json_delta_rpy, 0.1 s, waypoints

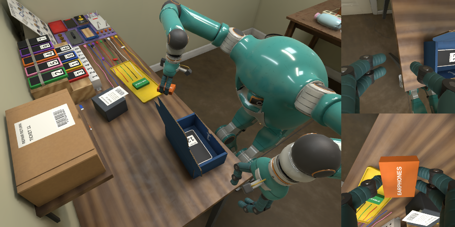R 490 -166 128, 15 -14 -98, 70 71 0, 47, tips 0 -31 145, 12 34 146, -12 33 146. L 537 363 196, 23 -23 -95, -10 -97 21, 37, tips 0 27 145, 12 -26 147, -12 -26 147. Base. Camera 786 471 739, -29 -60 -75, -89 46 -2

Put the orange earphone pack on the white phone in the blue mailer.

{"right": {"position": {"x": -3.7, "y": 57.2, "z": 4.1}, "rotation": {"roll": 0.0, "pitch": 0.1, "yaw": 3.4}, "grip": 0.26, "thumb": {"thumb_x": 0.0, "thumb_y": 7.4, "thumb_z": -1.7}, "index": {"index_x": 0.0, "index_y": -3.3, "index_z": -0.6}, "middle": {"middle_x": 0.0, "middle_y": -11.4, "middle_z": -2.0}}, "left": {"position": {"x": 0.7, "y": 0.3, "z": -0.8}, "rotation": {"roll": 0.0, "pitch": -0.6, "yaw": 0.1}, "thumb": {"thumb_x": 0.0, "thumb_y": 0.6, "thumb_z": 0.2}, "index": {"index_x": 0.0, "index_y": -0.2, "index_z": 0.1}, "middle": {"middle_x": 0.0, "middle_y": -0.3, "middle_z": 0.3}}, "base": {"forward": -0.4, "left": 0.1, "turn_left": 0.0}}
